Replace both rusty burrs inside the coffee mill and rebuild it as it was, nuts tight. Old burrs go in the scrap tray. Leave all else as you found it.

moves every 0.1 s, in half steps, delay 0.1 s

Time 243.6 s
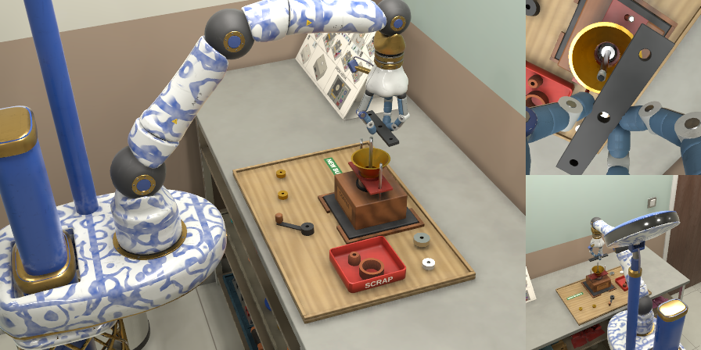C535 R550718602496600499596505528016t500475646i507509642m493509642e474652586

R480520511497500513500
R484518508499500511500
R491512504500500506500
hold
hold
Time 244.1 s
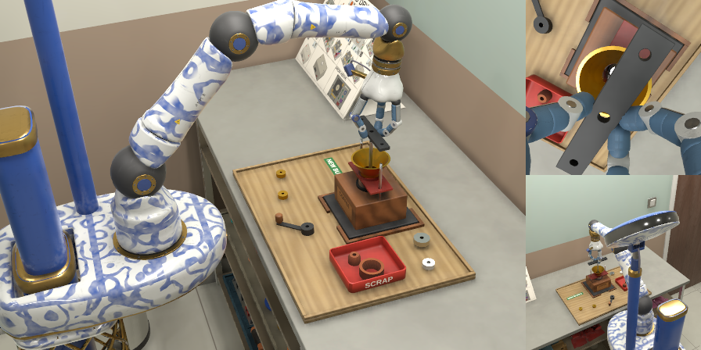C535 R546722604487599497595513528016t500475646i507509642m493509642e476654587

hold
R500500500
R500504500
R500506500
R500508500
R500508500
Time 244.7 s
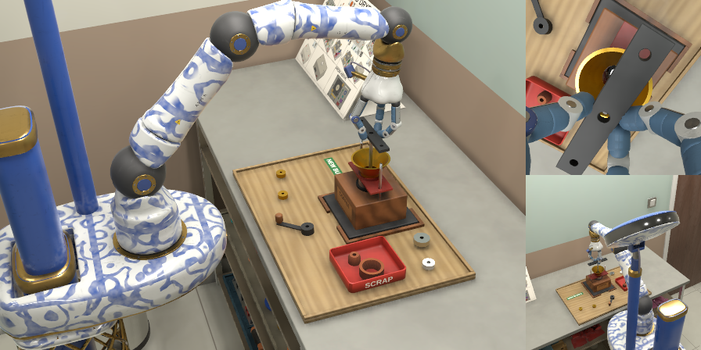C535 R546723604487599497595513528016t500475646i507509642m493509642e476654587

R500508500
R500506500
hold
R500500500498502500500
hold
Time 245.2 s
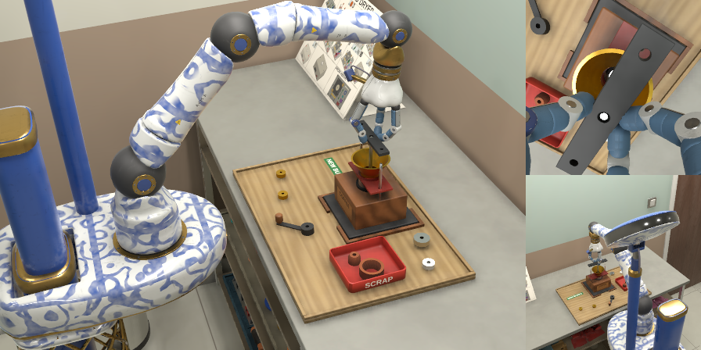C535 R546725604487599497595513528016t500475646i507509642m493509642e476654587

R500500500500500500500
hold
hold
R500504498
R500510498
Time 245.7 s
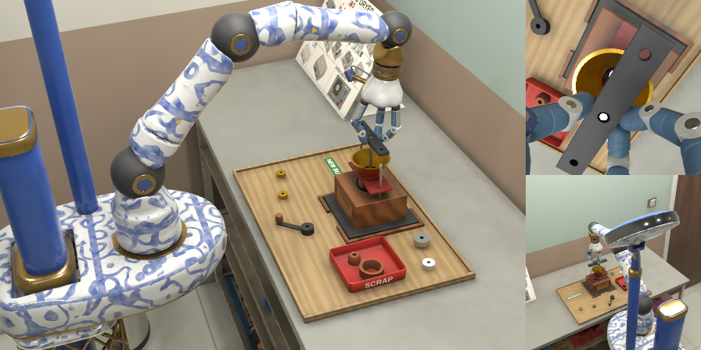C535 R546726604487599497595513527016t500475646i507509642m493509642e476654587

R498518500
R498524500
R500524500
R500520500
R500516500
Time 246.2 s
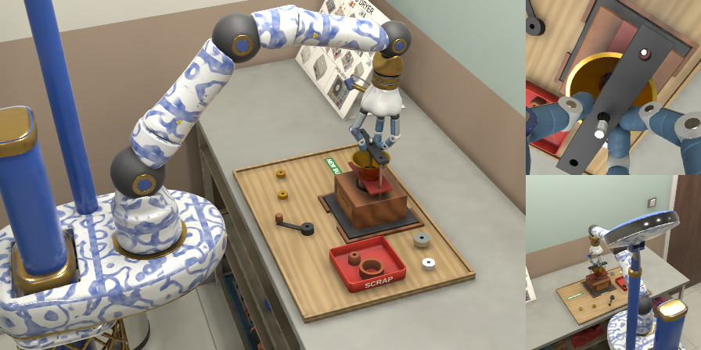C535 R546732604487599497595513527016t500475646i507509642m493509642e477655588

R498512500
R500512500
R500514500
R500514500
R500514500
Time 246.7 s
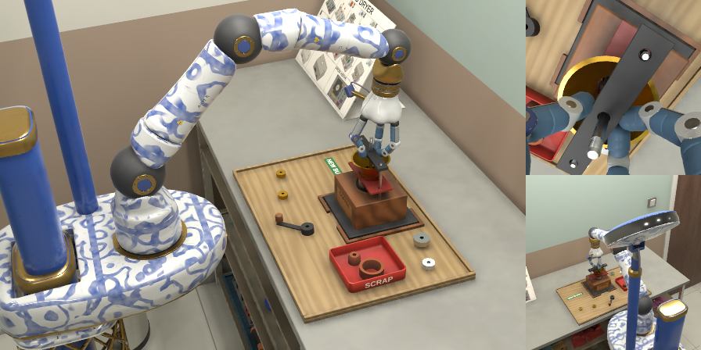C535 R546736604487599497595513527016t500475646i507509642m493509642e477656588

R500512500
R500506500
R498502499
hold
R500500500
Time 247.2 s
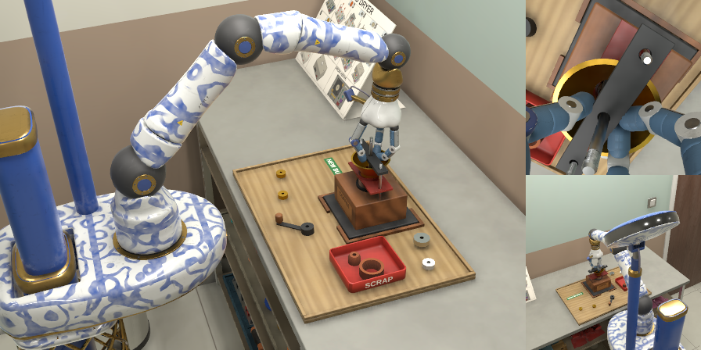C535 R546738604487599497595513527016t500475646i507509642m493509641e478656588

hold
Ri494493496m507493496
Rt500512496i499496499m501496499
R500498500t500504499i508501503m491501503
Rt500498500i515505505m484506505
R500498500t500497500i516506505m483506505
R500496500t500497500i515504503m484504503
R500492500i508501501m491501501
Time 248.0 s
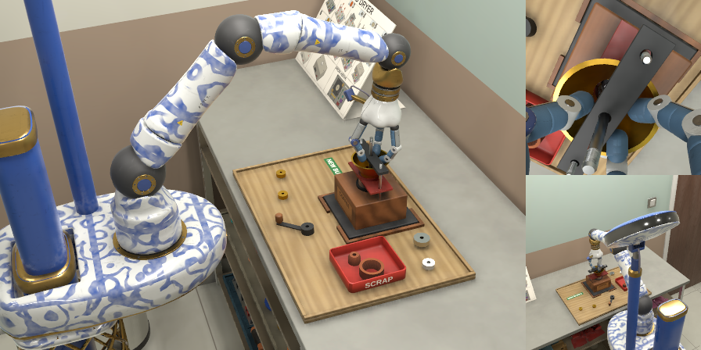C535 R546737604487599497595513527035t500473647i520514646m480514646e478656588

R500484500i506501501
R500472500i504501501m496500501
R500456498i501500500m501500500
R500446498i498499500
R498444500500494500500m503499500
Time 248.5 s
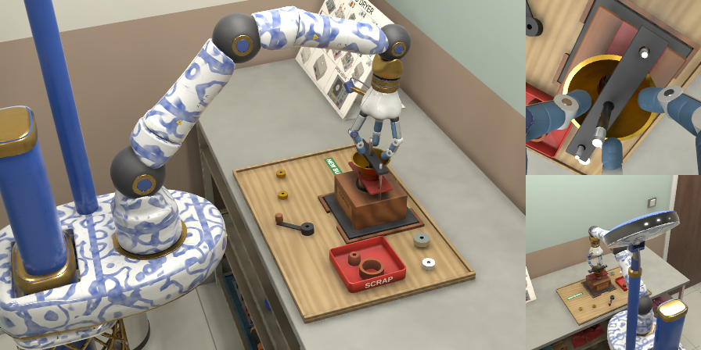C535 R546729604487599497595513527044t500472647i527515647m473515647e476654587

R494444501502486500500
R477454508505466497500
R456470513507444494500m501500500
R431492522509430494500
R414512528508424492500
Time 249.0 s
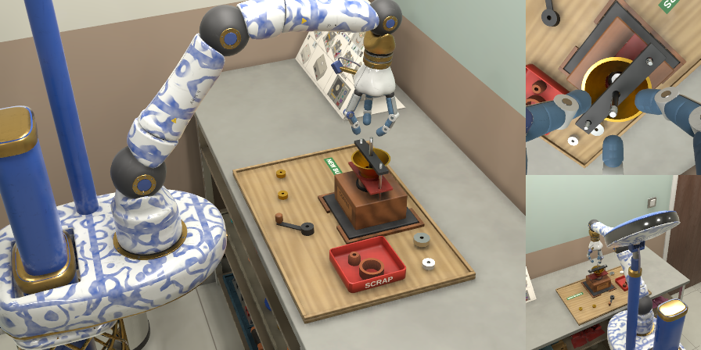C535 R539718607492600498582508557041t500472647i525514647m476514647e465645584

R407526530506430492500
R403536531505436495500
R409548532505442495500
R413556531503444495500
R420564525502446493500
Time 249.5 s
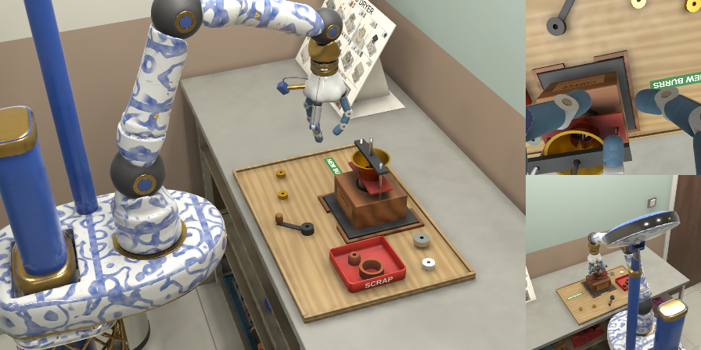C535 R514728615500600500532500595041t500472647i525514647m476514647e446636580

R427572523502448493500
R437582520501450496500
R449590517500452494500
R462592512500454494500
R473586507499460494500
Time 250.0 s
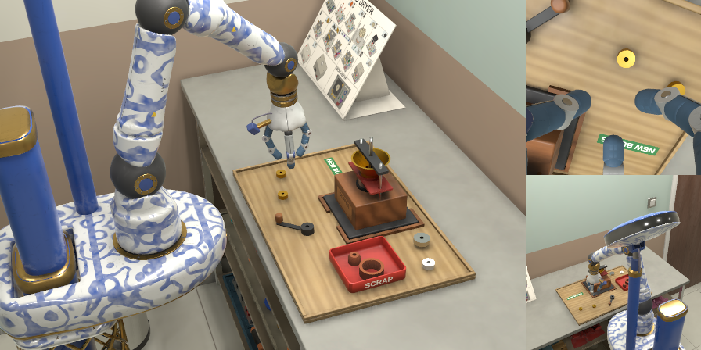C535 R497751621505600502483499599041t500472647i525514647m476514647e446636582

R486566503499470496500
R494542501501482498500
R498520500501492498500
hold
hold
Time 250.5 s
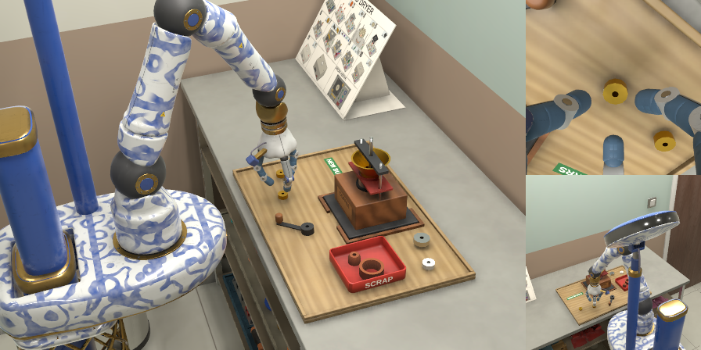C535 R494764622508600503464500593041t500472647i525514647m476514647e451639585

R500498498
R500500498
R500510500
R498522500
R498532500
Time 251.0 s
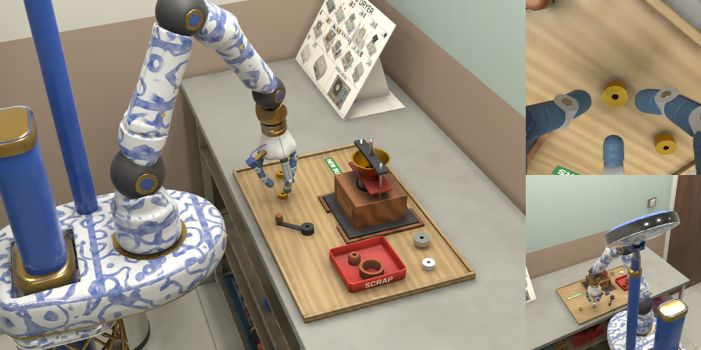C535 R494766622508600503464500593041t500472647i525514647m476514647e453640586

R500538500
R500532502
R500520500500500500500
R500508498
R500502500
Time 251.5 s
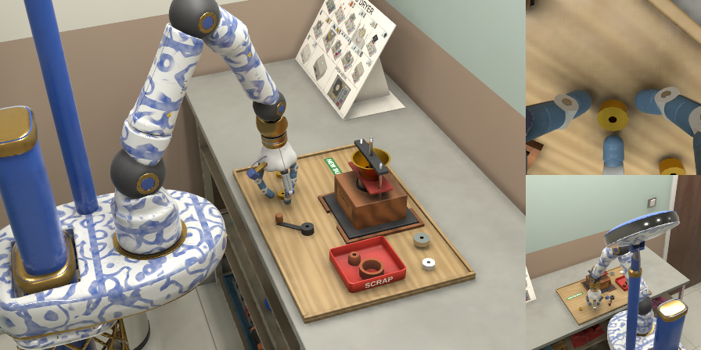C535 R494773622507600503464500593040t500472647i524514647m476514647e457642590

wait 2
Rt500503500i497499500m503498500
Rt500509500i492496500m508495500
Rt500506500i496498500m503498500
Rt500505498i492496497m506496497
Rt500508497i487493495m511494495
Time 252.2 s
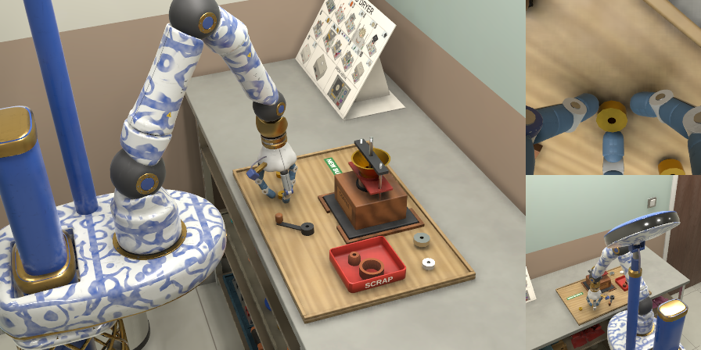C535 R494773622507600503464500593028t500479646i520511647m481511646e457643590

Rt500511495i484491493m515492493
Rt500508497i490494496m510494496
Rt500505498i493496497m507496497
R500498500
R500490500500498500500t500506498m507495497
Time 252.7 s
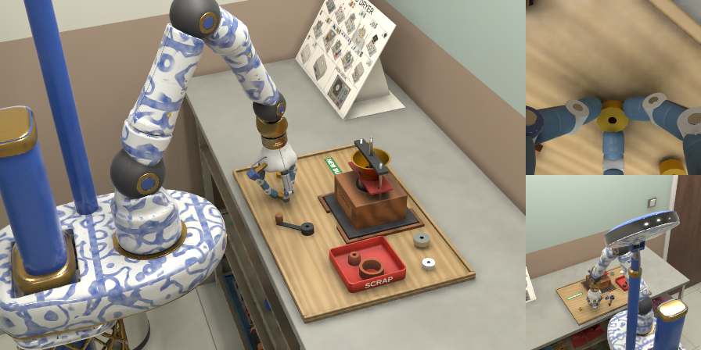C535 R494773622508600503464500593020t500481645i516509645m485509645e457643590

R502476500500496500500
R503454497498490500500i492496496
R507432494498482500500m508495496
R515414492500474502500t500507497i491495496m509494496
R525406485499466502500t500508496i489495495m510493495
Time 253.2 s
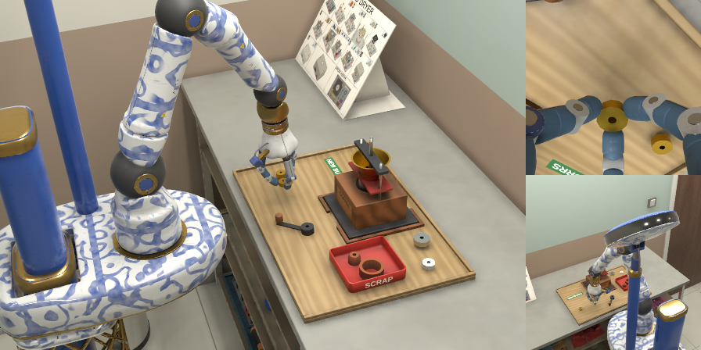C535 R496759621507600504452500588020t500481646i515508645m485509645e449637582

R538406478499462502500t500509496
R547412474499460502500
R558422467499460502500
R567430462500458500500
R574440458500458500500
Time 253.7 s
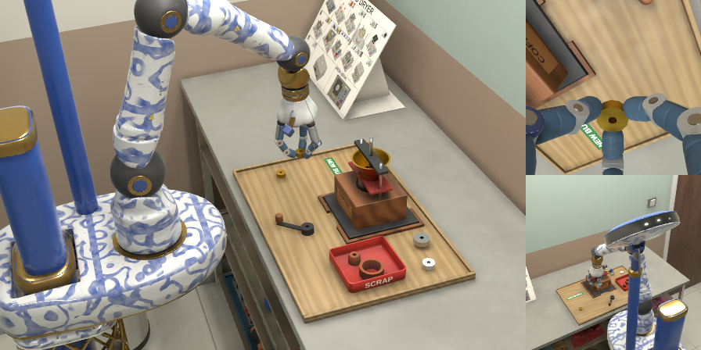C535 R509735613504600505423500563020t500481645i515509645m485508645e444635575

R579450453500458500500e534510495
R583460452500456500500
R585468452500452500500
R588476449500450500500
R586482449502448500500
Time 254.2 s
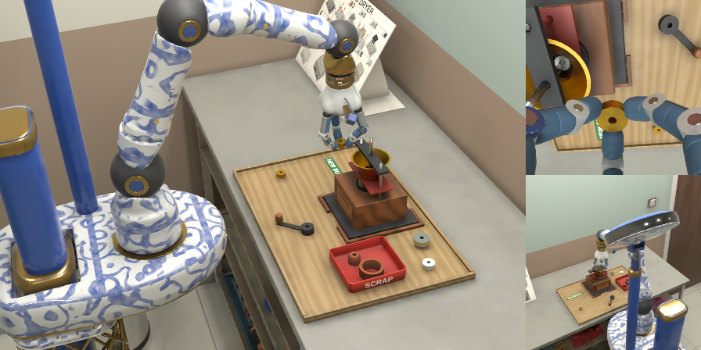C535 R532725600500600506403499524020t500481645i515509645m485508645e458640572

R572490457502450500500
R554498468501454498500
R542502477501456498500e544530462
R530502482502460500500e545536433
R523502484502468500500e540538424
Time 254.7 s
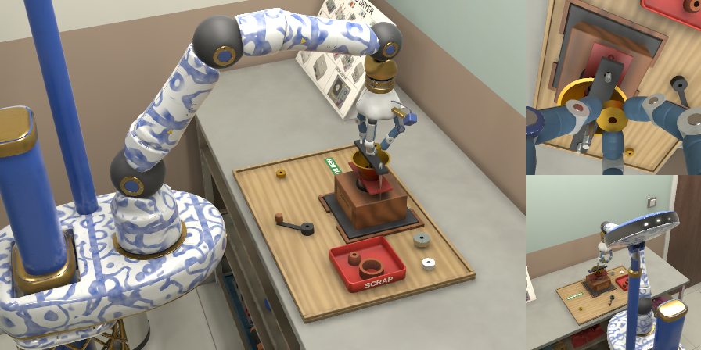C535 R546724591496600507402498481020t500481645i515509645m485508645e472649562

R512498491501482498500e524524448
hold
hold
R500500502
hold
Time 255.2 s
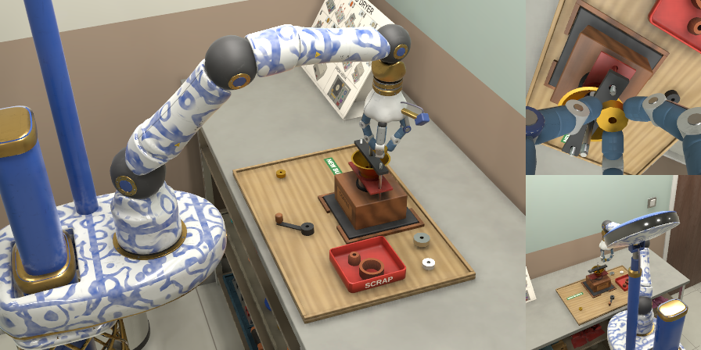C535 R548724590497600507404499473020t500481645i515509645m485508645e475652556

R499504502
R499510502
R499518502498500499500
R499524502
R499524504498500499500
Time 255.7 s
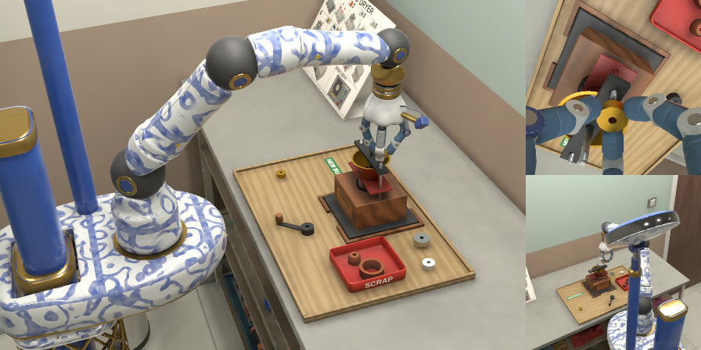C535 R548728591497600506404499473020t500481645i515509645m485508645e476652556

R500522502498500499500
R500518500
R498514500
R500510500
R500508500
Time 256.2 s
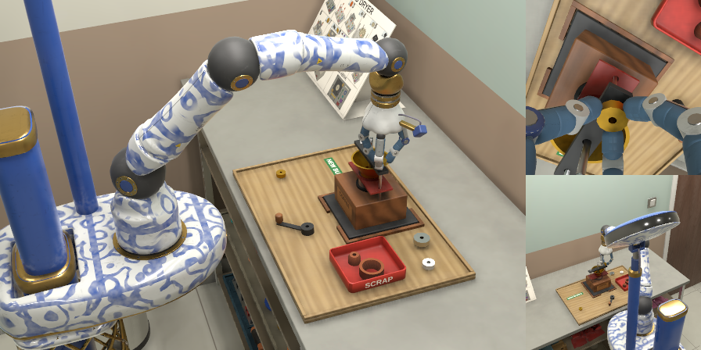C535 R548732591498600505404499473020t500481645i515509645m485508645e477653556

R500508500i490493495m511493494
hold
hold
R500500500507516502500
R500498498514536507500
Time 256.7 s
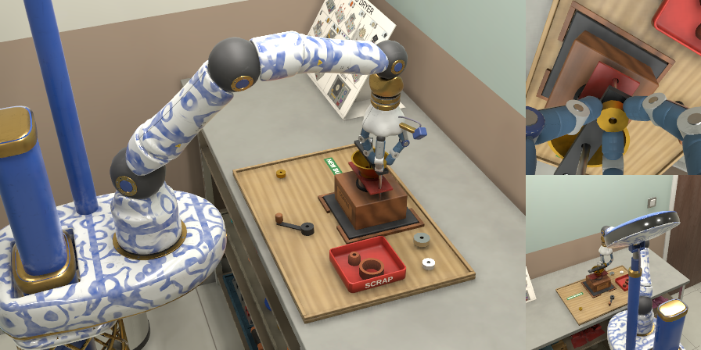C535 R548733591498600507403499478020t500481645i516508645m485509645e477653556

R500498498508564508500t500507497i489495495m509493495
R500500500501590512500
R500500500497604513500
R500500500495608514500
R500500500496610516500
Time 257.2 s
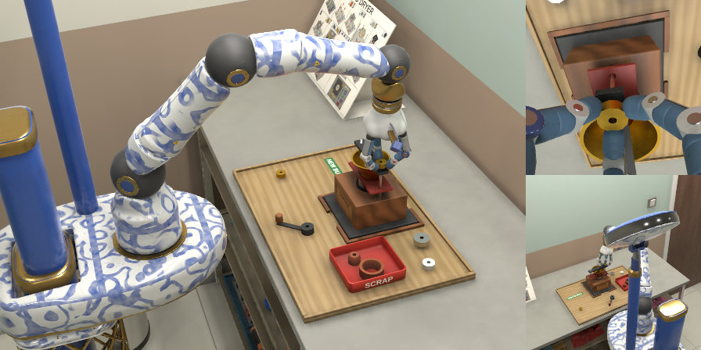C535 R548733591497599512418491556020t500481645i516508645m485509645e475651559

R500500500498612515500
R500500500497610513500i490496495
R500500500496610516500
R498500500496612516500
R498500500496612516500
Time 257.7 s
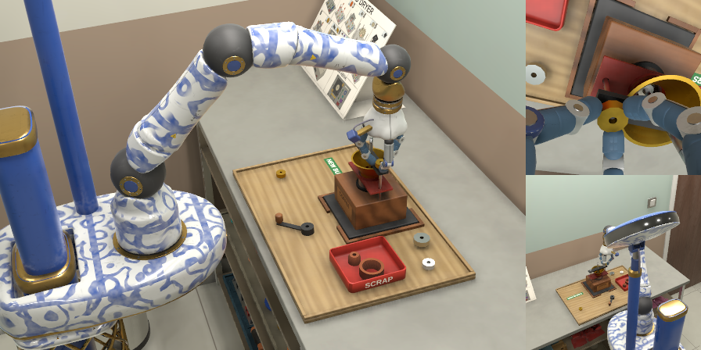C535 R548733591497599512511489599020t500482645i516508645m485509645e474650566

R498500500498610515500
R498500500498610515500
R498500500495612514500
R498500500496612516500
R498500500498610515500i489496495m508492495
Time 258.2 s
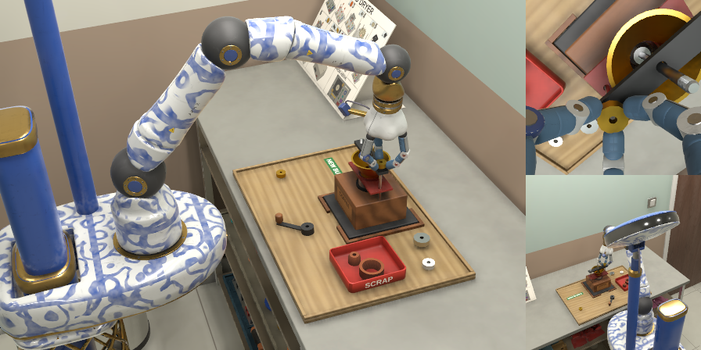C535 R548733591497599512593499538020t500482645i516509646m485509645e473649571

R498500500498610515500
R499500502496612516500
R499500502496612516500
R498500500495612514500
R499500502495610514500
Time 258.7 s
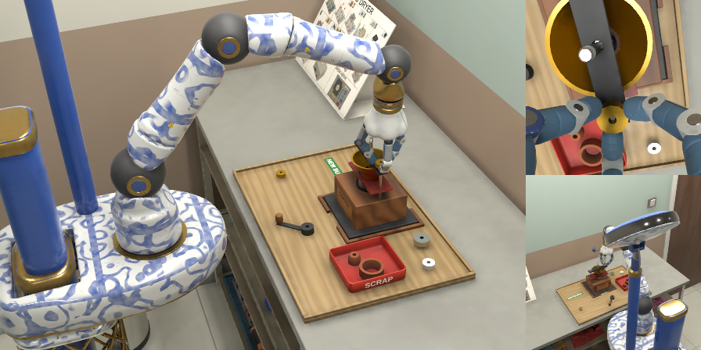C535 R548733590497599512578510438020t500481646i515509645m485508645e472649577

R499500502497612513500
R499500502497612513500
R499500502498610515500
R499502502498610515500
R499502502496612516500
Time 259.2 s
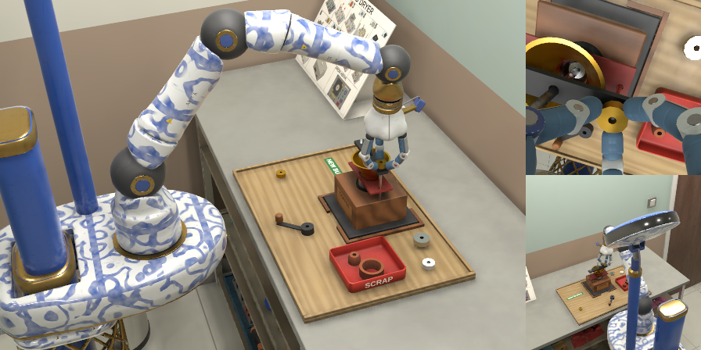C535 R548733590497599512482511402020t500481646i515509645m484508645e472650582

R499500502495610514500
R499500502495610514500
R499500502497612513500
R499502504497606513500
R499502502497598513500
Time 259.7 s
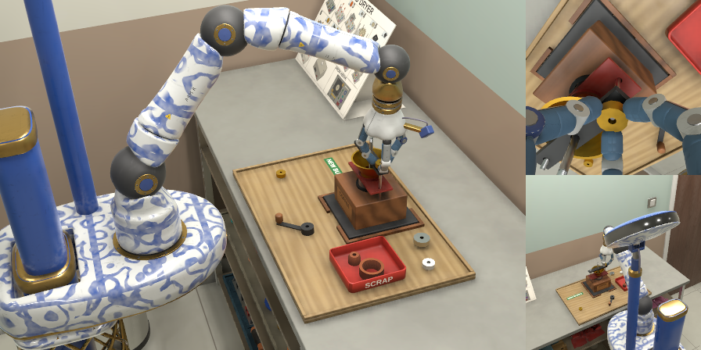C535 R548733590497599512406501467020t500482645i515509645m484508645e471651588

R500502502499574511500
R500502502498548507500e503512526
R500502502499524504500
Rt500506498i491495496m511493495
hold
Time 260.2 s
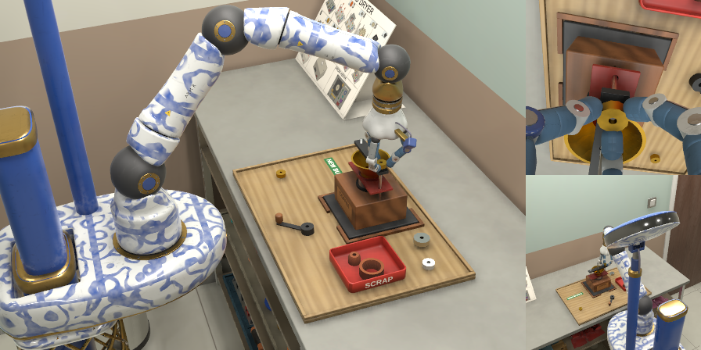C535 R548733590496599512400496508020t500482645i515509645m484508646e472653593

hold
R500500502t500503499i495498498m505497497
R500498502500498500500t500501500i499500500m499500500
R500496502500494498500t500499500i500501500m499501500
R500494500501484498500t500498500i501501500m498501500
R498486500503462495500t500498499i501501499m498501499
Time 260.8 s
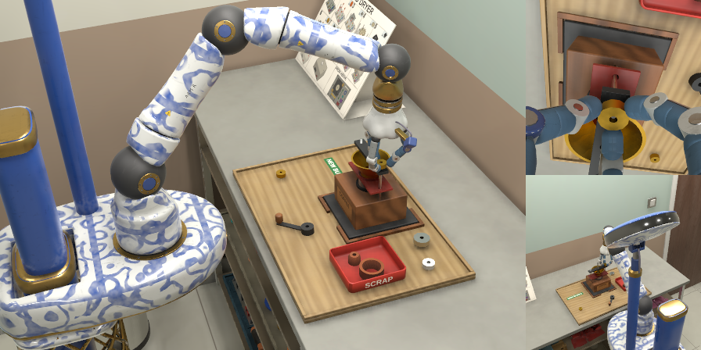C535 R548732591497599512400496504023t500480646i517510646m483509646e471652592

R500480500502436493500t500498499i501501499m497501499
R500480500501414489500m498501500
R500484498503400487500t500498501i503501501m497502501
R500490498505394486500t500498501i503501501m498502501
R500496498503392487500t500498501i503501501m498502501
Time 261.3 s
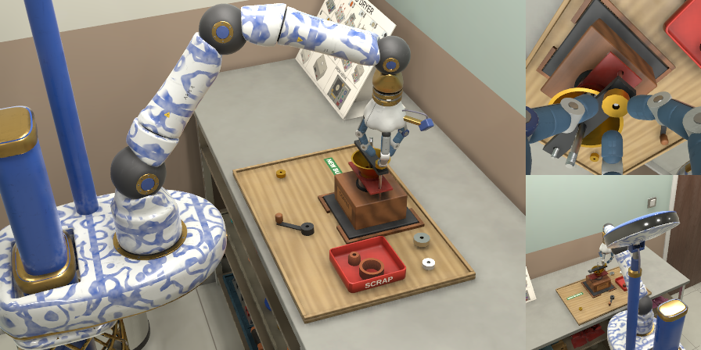C535 R548728591497599512423505436029t500477646i519511645m480510646e471650587

R500500500503392487500t500498501
R500500500505392486500
R500500500505392486500
R500500500503394487500
R500500500503392487500
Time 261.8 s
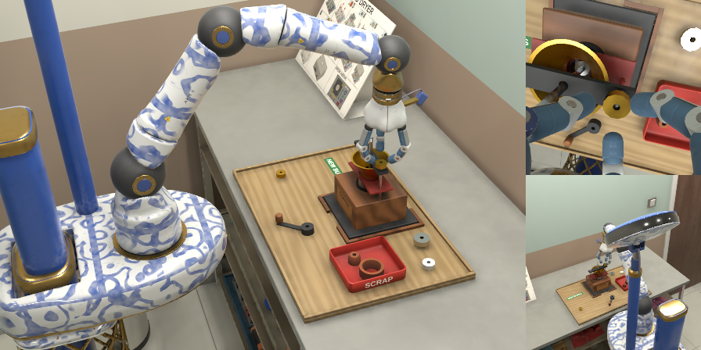C535 R548728591497599512516512402033t500475647i521512646m479512646e471649582

R500500500503392487500
R500500498505392486500
R500500500505392488500
R500500500503394487500
R500500500503394487500
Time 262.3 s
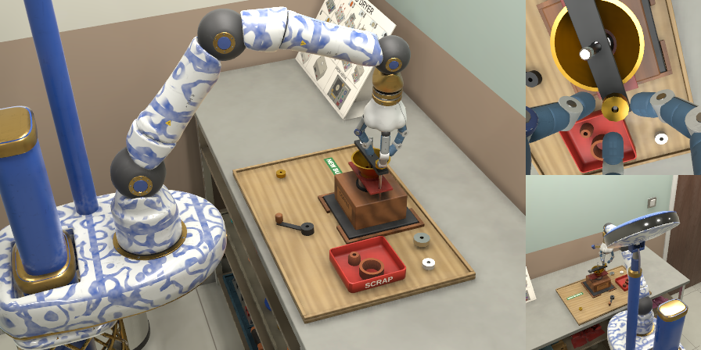C535 R548728591497599512593507465033t500475647i521512646m479512646e471648577

R500498500503392487500
R500500500505392486500
R500500500505394486500
R500500500503392487500
R500500500503392487500
